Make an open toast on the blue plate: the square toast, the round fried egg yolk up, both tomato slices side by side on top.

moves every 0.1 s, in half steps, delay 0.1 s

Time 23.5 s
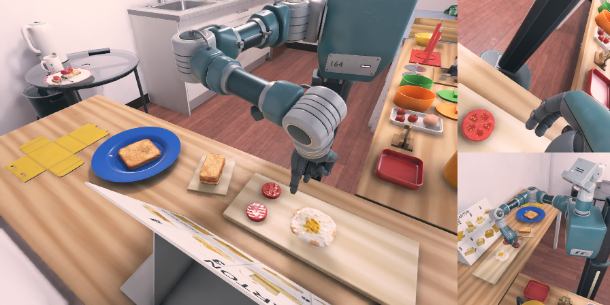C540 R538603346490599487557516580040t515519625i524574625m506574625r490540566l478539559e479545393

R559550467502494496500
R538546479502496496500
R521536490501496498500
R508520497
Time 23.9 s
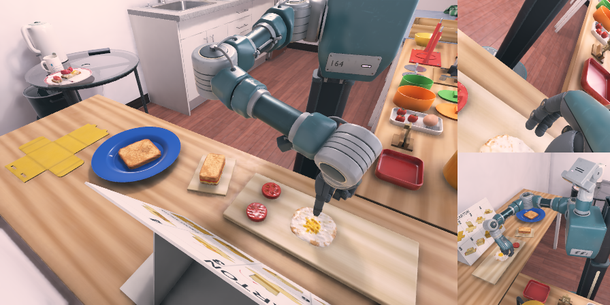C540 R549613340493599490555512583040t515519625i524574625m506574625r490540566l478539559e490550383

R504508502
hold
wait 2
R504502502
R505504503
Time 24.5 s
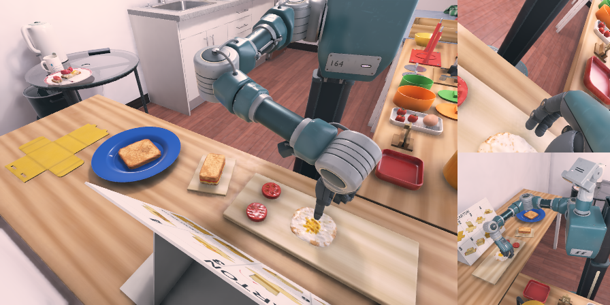C540 R549615340493599489554513583040t515519625i524574625m506574625r490540566l478539559e491551383

R507506504
R507506504
R505508503
R504508502
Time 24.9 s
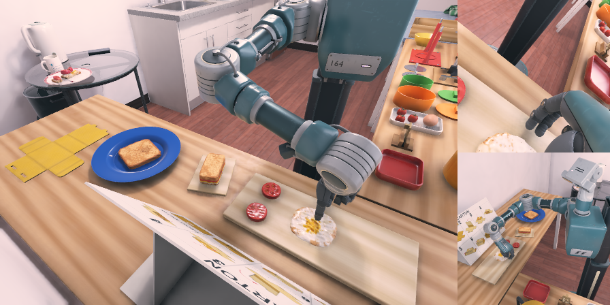C540 R550616340493599489554513583040t515519625i524574625m506574625r490540566l478539559e492552382

R502508501
R502508501
R502508501
R502510501
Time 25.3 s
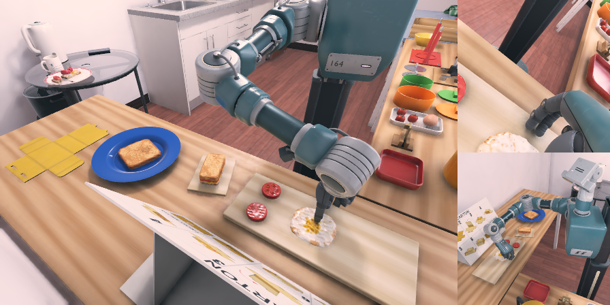C540 R550618340493599489554513583040t515519625i524574625m506574625r490540566l478539559e492553382

R502500501
hold
hold
hold
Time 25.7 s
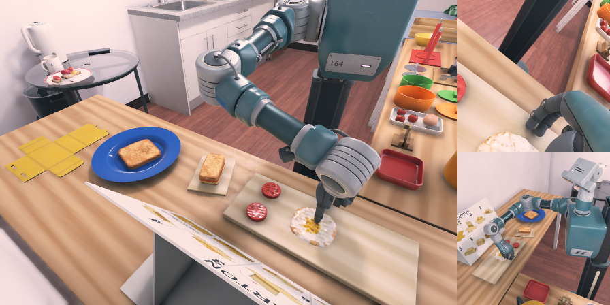C540 R550618340493599490554512583040t515519625i524574625m506574625r490540566l478539559e492553382

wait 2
R496500494511500492500
R493500487521500486500
R501500498516500490500
R513500515
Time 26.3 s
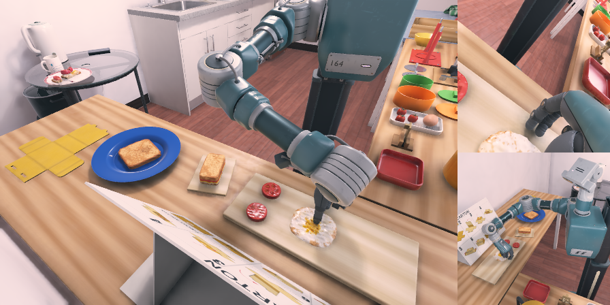C540 R549618339498600497554503584040t515519625i524574625m506574625r490540566l478539559e494555381

R521502533
R529504546499500502500
R536506554487500507500
R538510555476500517500t501502500
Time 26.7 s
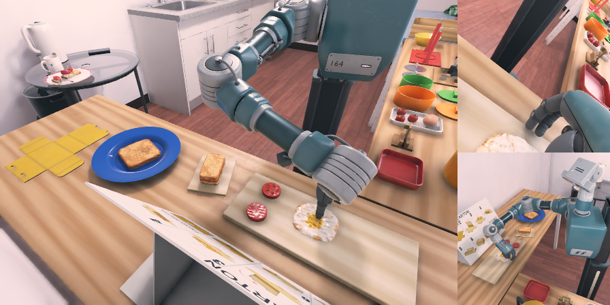C540 R553618344499600499554501584042t515518625i524574625m506574625r490540566l478539559e493555382

R532512547470500521500
R524512537470500519500t501503499
R514508521480500513500
R507504508t500504499
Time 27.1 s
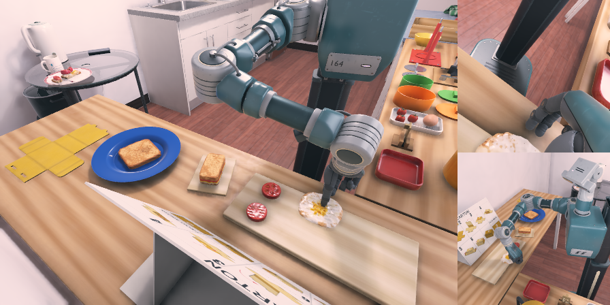C540 R558620353486597479553525581042t515518625i524574625m506574625r490540566l478539559e489553384

hold
Rt500503500
hold
hold
R497502496490500506500t500505500i500495500m500495500
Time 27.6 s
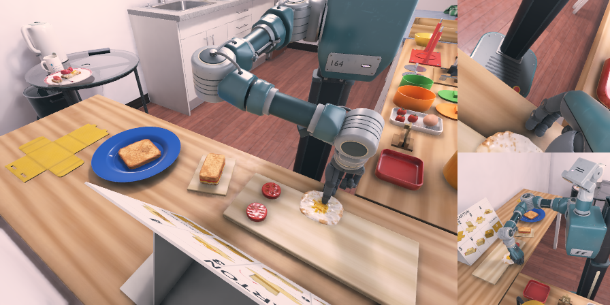C540 R559620354484596475552529580040t515519624i524574625m506574625r490540566l478539559e489552384

R494502490479500514500
R494504490477500515500i500495500m500495500
R496504491479500514500t500503500i500495500m500495500
R495504493479500514500t500503500i500496500m500495500
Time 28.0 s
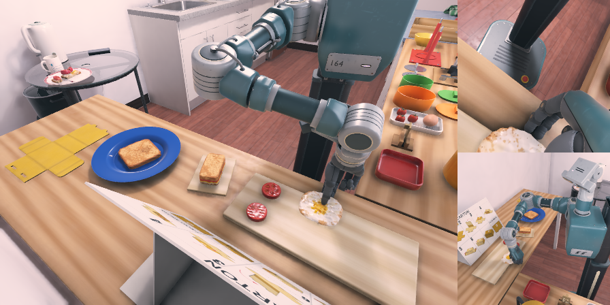C540 R558620352477591465550542576031t515524624i524568625m506569625r490540566l478539559e490550384

R496502494479500514500t500503500i500496500m500495500
R499498497486500511500t500503500i500496500m500495500
R502494501493500505500t500503500i500496500m500496500
R503490504496500503500t500504500i500496500m500495500
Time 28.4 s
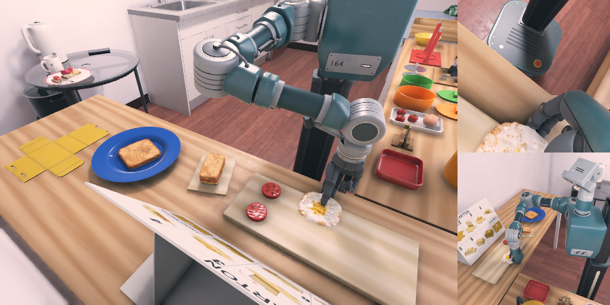C540 R556620350469583453545556570022t515527624i524563625m506563625r490540566l478539559e491548383

R503486504t500504500i500496500m500495500
R502484501t500504500i500496500m500495500
R501482498t500504500i500496500m500495500
R500476496t500504500i500495500m500495500
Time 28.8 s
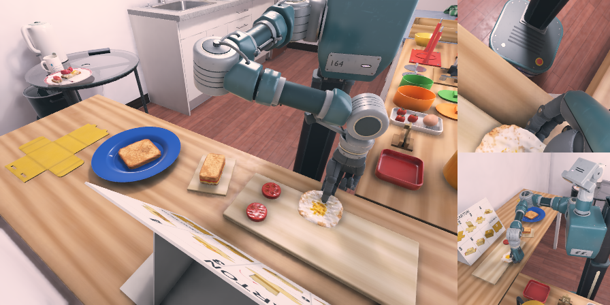C540 R556618350468582452545557569012t515531624i524558625m506557625r490540566l478539559e491547383

R498468495t500504500i500495500m500495500
R496458491t500504500i500495500m500495500
R491448487t499504500i500495500m500495500
R489438481t499504500i500495499m500495500
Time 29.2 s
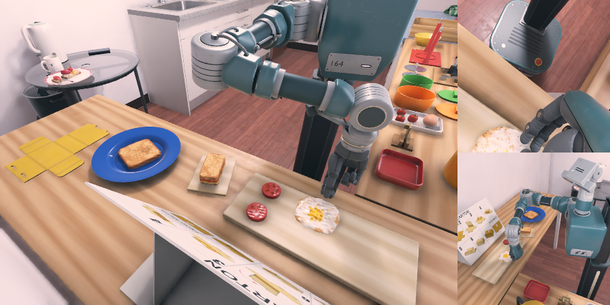C540 R555611349469582452545557569001t516536624i524553626m506551626r490540566l478539559e490543383

R484430479t500504500i500495499
R470432489500502500500t500505500
R451436504500504500500t500502500i499501500m500502499e464460536
R429446521500506500500t500502499r500500499
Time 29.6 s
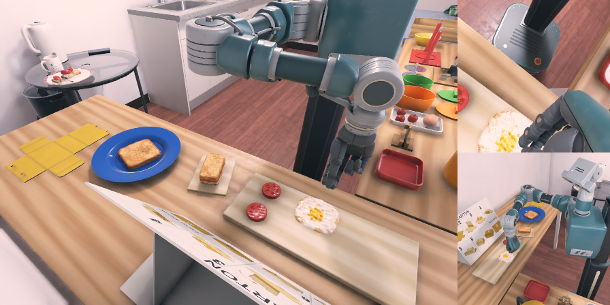C540 R551598345468582452545557569000t515539625i524548625m506548626r490540566l478539559e487537385

R413456530500508500500t500502499
R404466535500508500500t500503499
R402472536499508502500l501500499
R401476538499508502500r500500499
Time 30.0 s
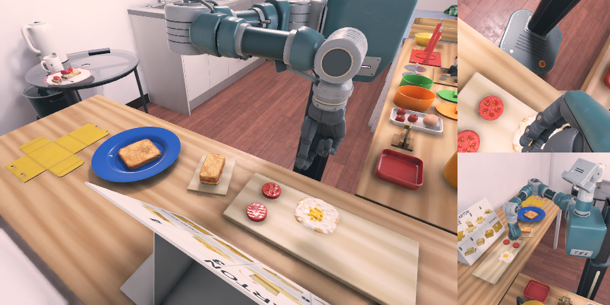C540 R533588350467582454549557566000t515540624i523550625m506550625r490540565l478539559e475531399

R401480538500508500500
R401484538500508500500
R398486538502508501500e469498594
R398486538501508503500
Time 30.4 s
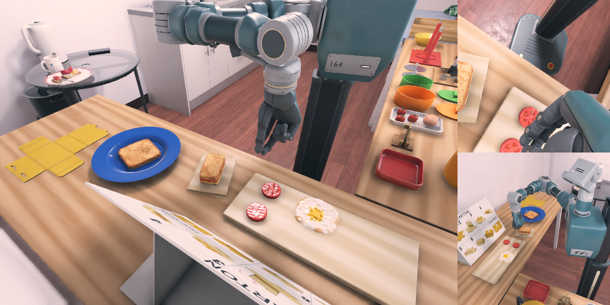C540 R511584358464582455552557563000t515540624i523550625m506550625r490540564l479539558e464532420

R400488539499508502500l500501499
R400492539500508500500
R400494539500508500500
R400494539499508502500
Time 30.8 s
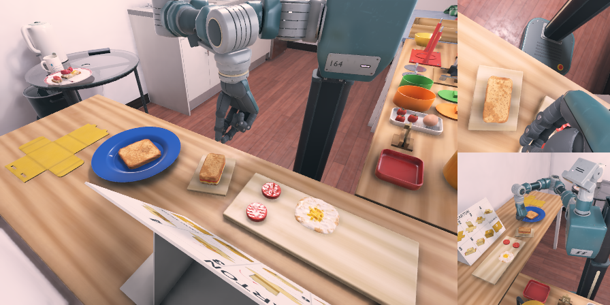C540 R489581366462582458556557560000t515540624i523551625m506550625r490540564l479540558e460533439

R399496541499508502500
R399498541501508503500
R399500541501508503500
R400500539499508502500
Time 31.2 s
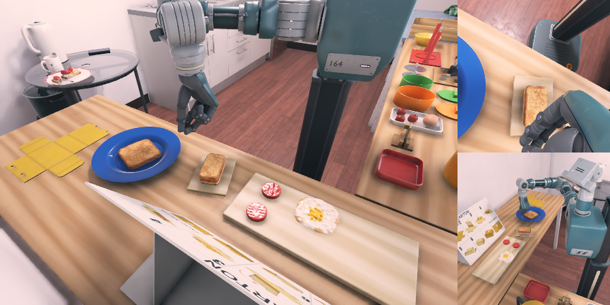C540 R467581375459582460559557557000t515540624i523551625m506550625r490540564l479540557e460535454

R400502539500508500500
R399506541500506500500
R399510541499506502500
R402514540499508502500
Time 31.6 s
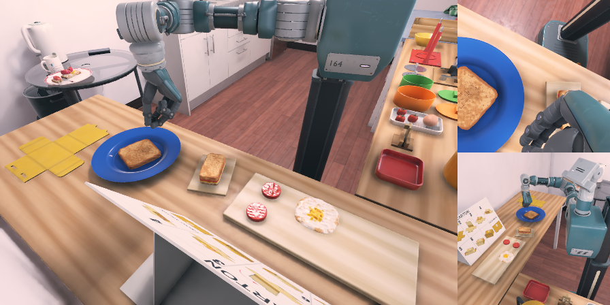C540 R445582383457582462562557554000t515540624i523551625m506550625r490540564l479540557e461537463

R404520539501508503500
R413526535501508503500
R427532530499506502500
R451534522499506502500
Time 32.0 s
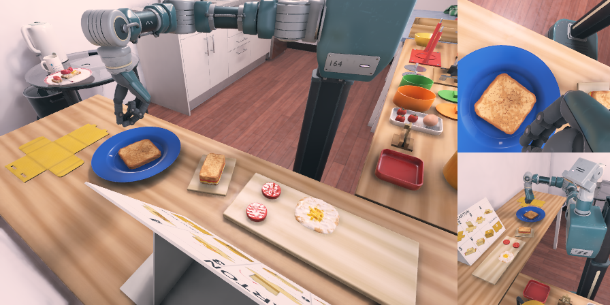C540 R424586391455582465564557551000t515540624i523551625m506550625r490540564l479540557e461538466

R473532513
R491518504
hold
R504500500
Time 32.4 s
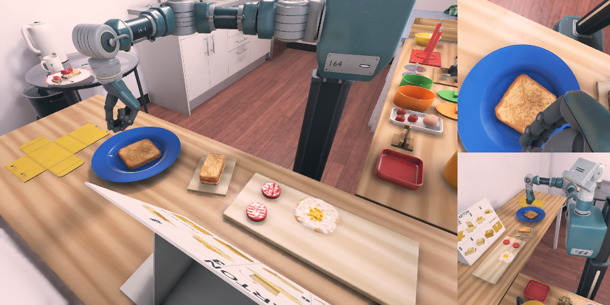C540 R417593394454582466565558549000t515540624i523551625m506550625r490540564l479540557e461538467

hold
R506496501
R522484496501498498500t500496500i501506501m500506500l500499501
R547474487502496496500t500485501i502517502m500513501r500500501
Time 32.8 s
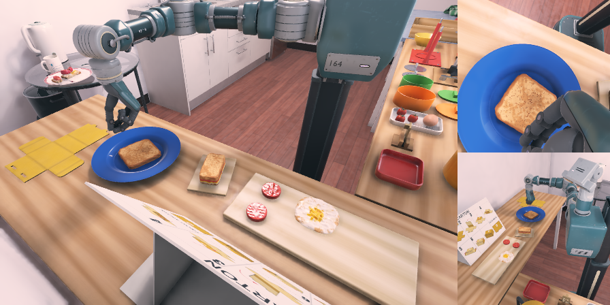C540 R417593394454582466565558549000t515540624i523551625m506550625r490540564l479540557e461538467

R575474475504494497500t500477500i502526501m500524500r500500502l500500502
R597482468504494497500i500518500m500521500
R606492466504492496500i499512498l500500501
R608498467503492495500e497494483
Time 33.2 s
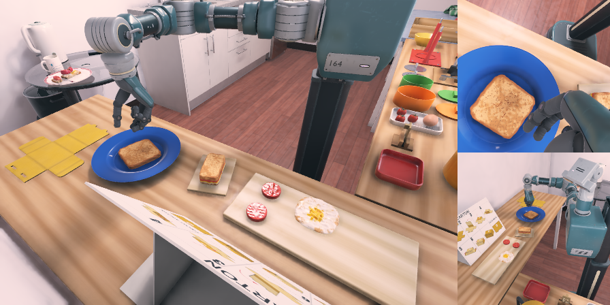C540 R431588389456583466564556553036t515521625i525573627m506571626r490540566l479539559e461538466

R609502465503492495500
R609504465503494495500t500499500
R606506466504492496500
R606506466505492494500
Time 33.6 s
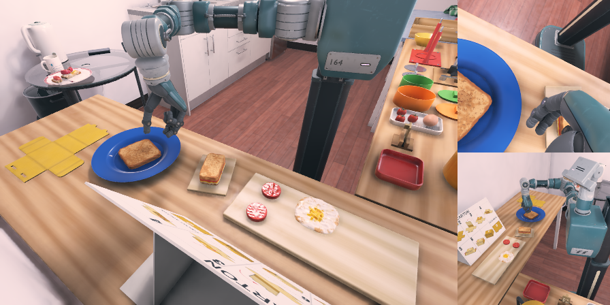C540 R453589382461585465563552557045t515517624i524577625m506577626r490540566l478539560e460537461

R606508466505492494500
R606510466504492496500
R606512466503492495500
R606512466503494495500
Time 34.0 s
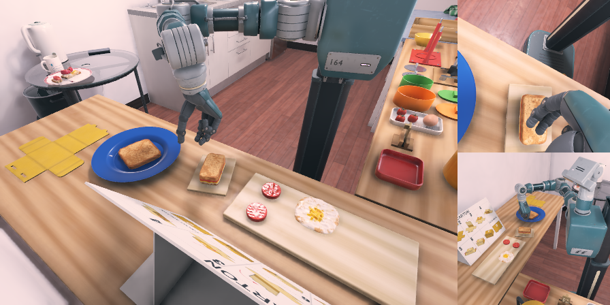C540 R475591375466588466561548563045t515517624i524577625m506577626r490540566l478539560e459539449

R606514466504494496500
R606516466504492497500
R606518466504492497500
R606518466504492496500
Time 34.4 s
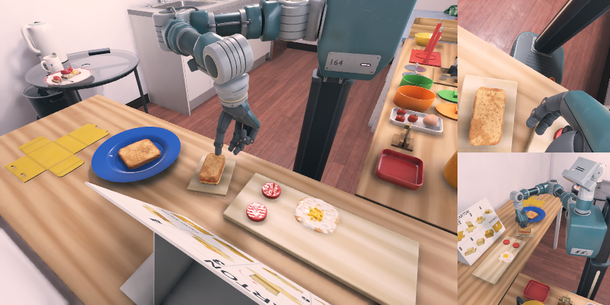C540 R498594367470589467559545567045t515517624i524577625m506577626r490540566l478539560e461541432

R605518465504492496500
R605520465504492496500
R604522467504492496500e539452408
R604524467504492497500e546448409
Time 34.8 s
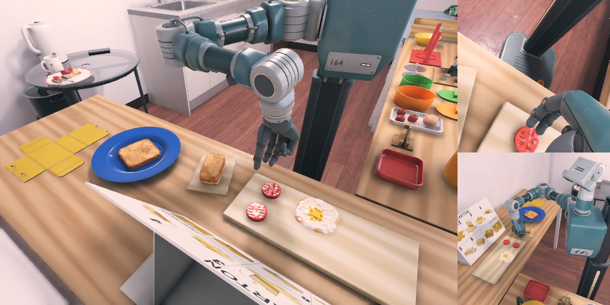C540 R520598360474591469557541572045t515517624i524577625m506577626r490540566l478539560e467545413

R600526465502494496500
R600534470504494496500
R590534471504494497500
R578536474502494496500
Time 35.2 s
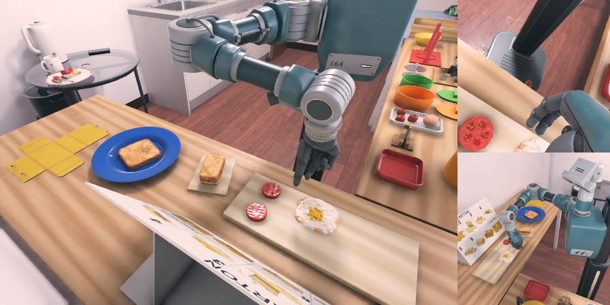C540 R541605353478593471554537576045t515517624i524577625m506577626r490540566l478539560e479540394

R555536483502494496500
R534532490
R515518496
hold
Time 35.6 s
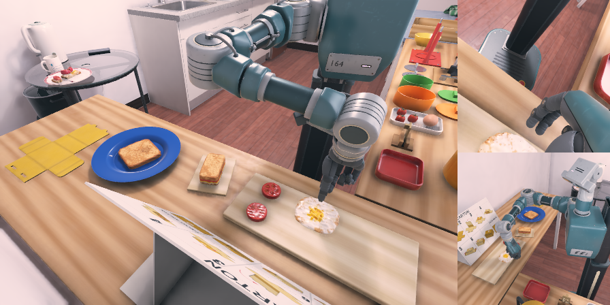C540 R554612349481594472552534578045t515517624i524577625m506577626r490540566l478539560e488545385

hold
hold
R502500501
R502502501
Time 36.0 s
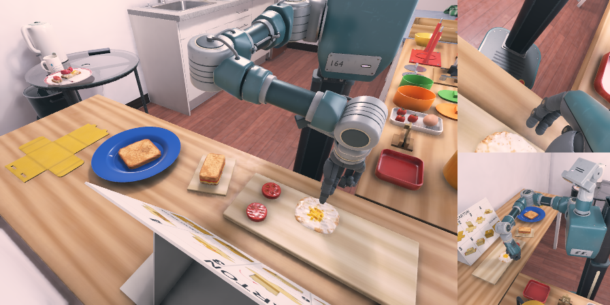C540 R554613348481594472552534578045t515517624i524577625m506577626r490540566l478539560e488546384

hold
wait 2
R502502501
R504506502
R504508502
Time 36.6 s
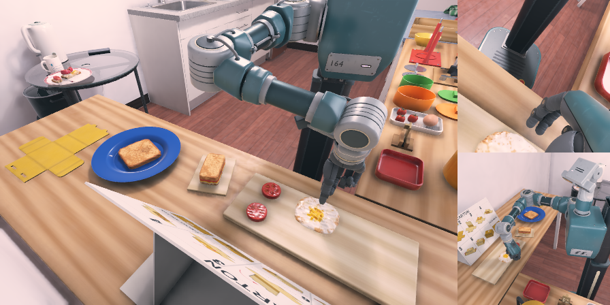C540 R554613348481594471552534578045t515517624i524577625m506577626r490540566l478539560e488546384

R504508502
R502508501
R502508501
R502508501
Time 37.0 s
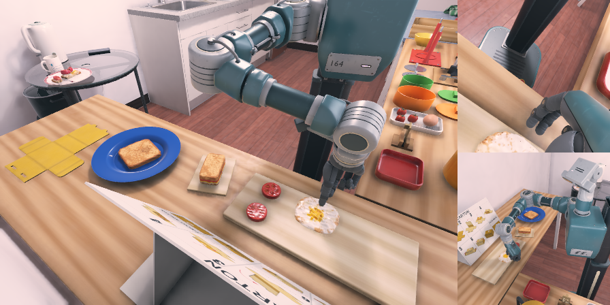C540 R554615348481594471552534578045t515517624i524577625m506577626r490540566l478539560e488547384

R502510501
R502510501
R504508502
R504508502
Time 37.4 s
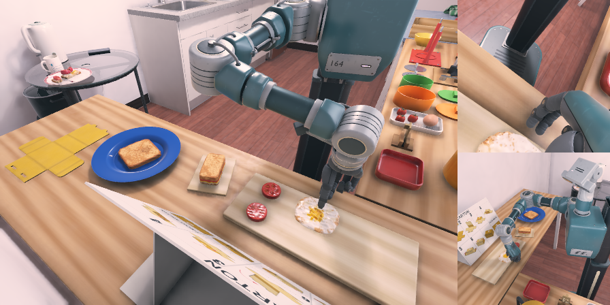C540 R554617348481594472552534578045t515517624i524577625m506577626r490540566l478539560e489548384

R502510501
R502510501
R502508501
R502508501
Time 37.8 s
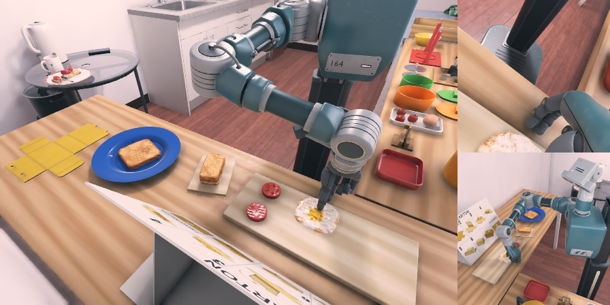C540 R554619348481594472552534578045t515517624i524577625m506577626r490540566l478539560e489549384

R502500501
hold
hold
Ri499500501
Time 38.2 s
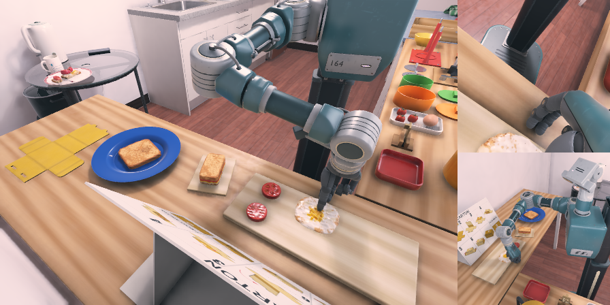C540 R554620348481594472552534578045t515517624i524577625m506576625r490540566l478539560e489549384

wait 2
R496500491507500495500i500501500
R490502484514500489500
R496502494513500491500
R508502511
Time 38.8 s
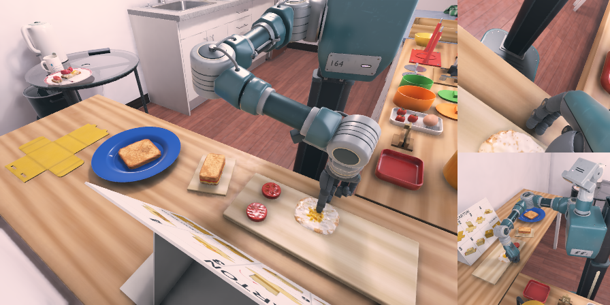C540 R553620347485596477553528580045t515517624i523577626m506577625r490540566l478539560e489550384

R519502525
R523502534
R523502534
R518502527
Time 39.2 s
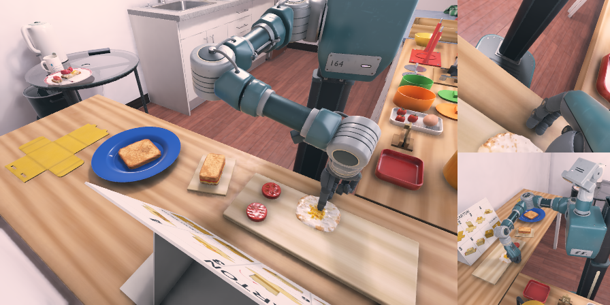C540 R556620351486597479553525581047t515515624i523577626m506577625r490540566l478539560e489551385

R510502516t501503501
R505502507
Rt501504500
hold
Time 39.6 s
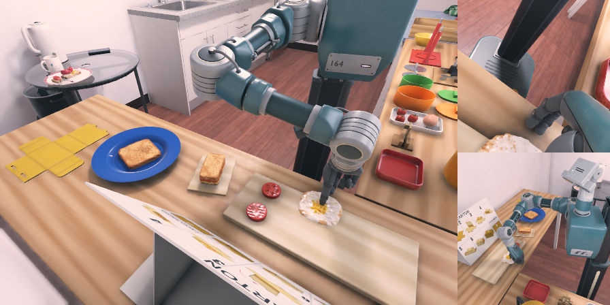C540 R558620354486597479553525581047t515515625i523577626m506577625r490540566l478539560e489551385

Rt501505500i500497500m500497500
R500504500496500504500t500509500i500491500m500491500
R499504497490500506500t500513500i500487500m500488500
R501504498490498506500t500513500i500487500m500488500
R500504500493500505500
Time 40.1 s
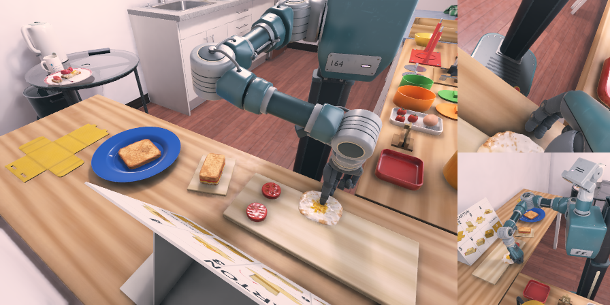C540 R558620353484595475553530580034t515520625i524569626m506569626r490540566l478539560e489551385

R500504500493500505500t501508498i500497499m500497499r500500499l501500499
R500504500492500507500t500503499i500497500m500498500r499500500l501500500
R500504500490500506500t500506498i500498499m500498499
R502504501489500508500t501510498i500496499m500497499r500500498l500500498
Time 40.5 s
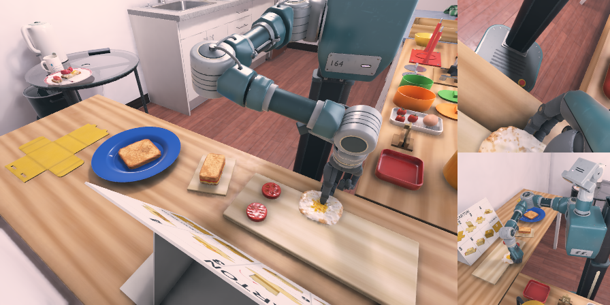C540 R557620352480593469551537578021t515526625i524561625m506562625r490540566l479539559e489549384

R500504500489500508500r500500497
R502504501487500509500
R502504501486498511500r500500497l501500497
R502504501483500512500m500499500r500500497
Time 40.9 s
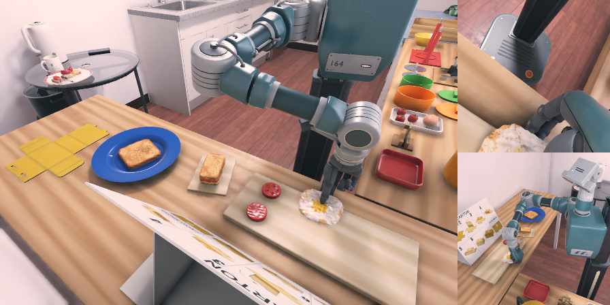C540 R556620351474589462549546574013t515531624i524558624m506559624r490540563l479539557e489548384

R502504501483500512500
R499504502486500511500i500499500r500501497l500501498
R499504502492500507500m500499500
R502502501496500503500i500498500
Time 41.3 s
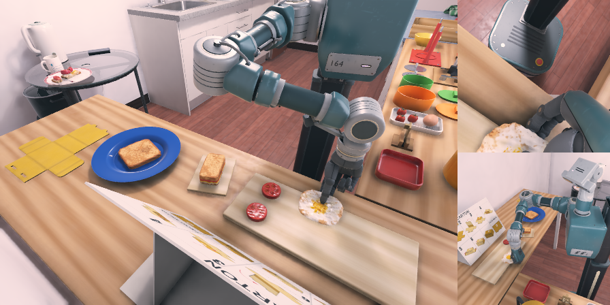C540 R556620351468581452545558568011t515533623i524558625m506559624r490540560l479539555e491547382

Rm500499500r500501499l500501499
Rt500504500
Rm500499500r500501499
hold
R503498504i500499500m500499500
